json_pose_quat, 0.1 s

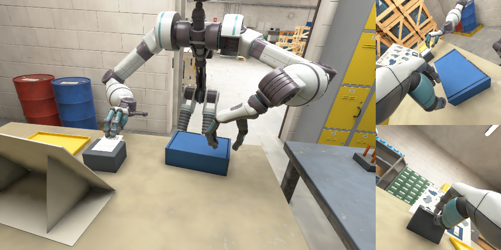R 708 -186 84, 81 17 -56, 55 10 83, 3, tips 22 45 153, 30 68 155, 6 68 155. L 704 272 142, 1 -1 -100, -4 100 -1, 48, tips 22 -24 153, 30 -92 155, 6 -92 154. Base. Camera 1319 291 498, -87 -23 -44, -28 96 6
{"right": {"position": [0.708, -0.186, 0.084], "rotation": [0.297, 0.560, 0.681, 0.366], "gripper": 0.003, "thumb": [0.022, 0.045, 0.153], "index": [0.030, 0.068, 0.155], "middle": [0.006, 0.068, 0.155]}, "left": {"position": [0.704, 0.272, 0.142], "rotation": [0.004, -0.021, 1.000, -0.005], "gripper": 0.048, "thumb": [0.022, -0.024, 0.153], "index": [0.030, -0.092, 0.155], "middle": [0.006, -0.092, 0.154]}, "base": [0.000, 0.000, 0.000]}

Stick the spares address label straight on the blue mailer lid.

{"right": {"gripper": 0.000, "thumb": [0.022, 0.050, 0.153], "index": [0.030, 0.066, 0.154]}, "left": {"gripper": 0.047}}
